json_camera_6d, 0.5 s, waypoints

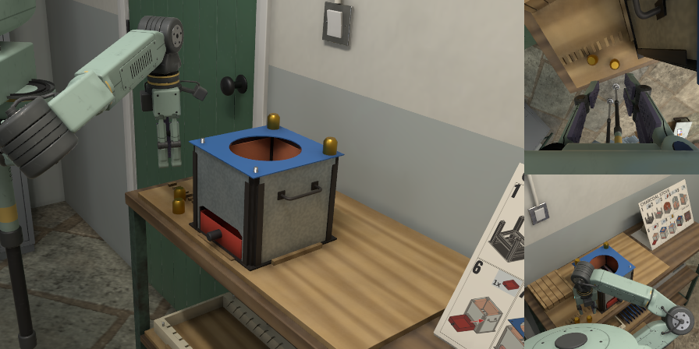R -195 -43 1254, -1 91 41, 26 39 -88, 41. Base. Camera 600, 4 -92 -39
{"arm": {"position": [-0.195, -0.043, 1.254], "rotation": [0.965, -0.102, 0.243, 0.263, 0.395, -0.880], "gripper": 0.041}, "base": [0.000, 0.000, 0.000]}

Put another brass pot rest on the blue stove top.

{"arm": {"position": [-0.191, -0.023, 1.260], "rotation": [0.799, -0.222, 0.559, 0.601, 0.332, -0.727], "gripper": 0.041}, "base": [0.000, 0.000, 0.000]}
